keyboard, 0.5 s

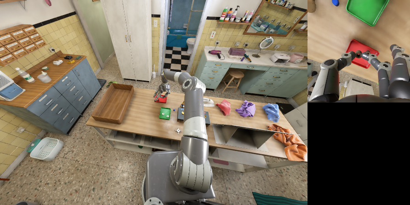R 106 827 768, 0 100 -1, -97 0 -26, 15, tips 0 -21 175, 30 97 176, 0 18 177, -30 95 177. Base. Camera 925, 0 77 63, 100 0 0

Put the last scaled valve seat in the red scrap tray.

> a9 f44 w10 x15
